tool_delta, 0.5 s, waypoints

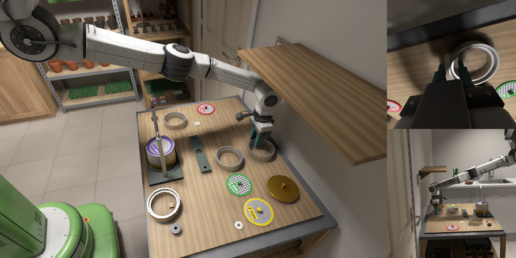R 249 625 608, 0 100 0, 20 0 -98, 32. Base. Camera 658, -1 67 74, 100 2 0

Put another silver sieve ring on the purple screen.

R500500500500500500468 B500500500
